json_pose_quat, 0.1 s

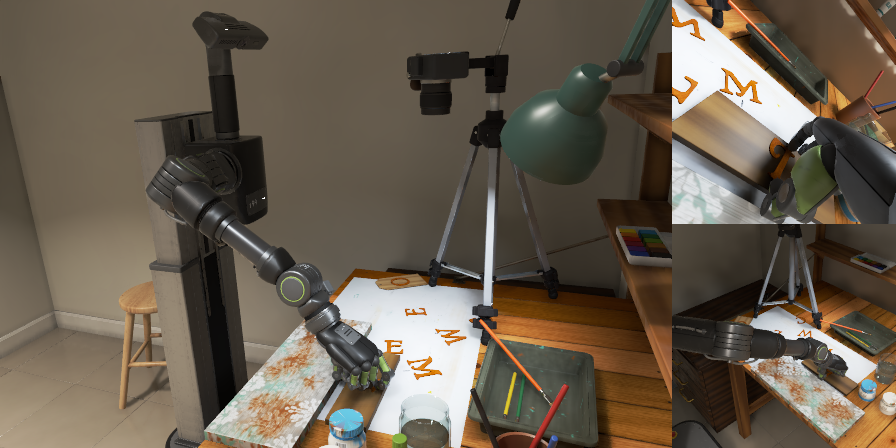R 542 -417 773, -1 0 -100, 99 -15 -1, 28, tips 18 20 98, 20 80 98, 6 50 63, -12 47 57, -26 45 52. Camera 798 -1147 1310, -35 89 -29, 93 36 -5
{"arm": {"position": [0.542, -0.417, 0.773], "rotation": [0.003, -0.757, -0.654, 0.003], "gripper": 0.028, "thumb": [0.018, 0.020, 0.098], "index": [0.020, 0.080, 0.098], "middle": [0.006, 0.050, 0.063], "ring": [-0.012, 0.047, 0.057], "little": [-0.026, 0.045, 0.052]}}

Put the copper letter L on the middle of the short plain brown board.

{"arm": {"position": [0.541, -0.417, 0.774], "rotation": [0.002, -0.756, -0.655, 0.001], "gripper": 0.030, "thumb": [0.018, 0.019, 0.098], "index": [0.020, 0.081, 0.098], "ring": [-0.012, 0.046, 0.057], "little": [-0.026, 0.044, 0.052]}}
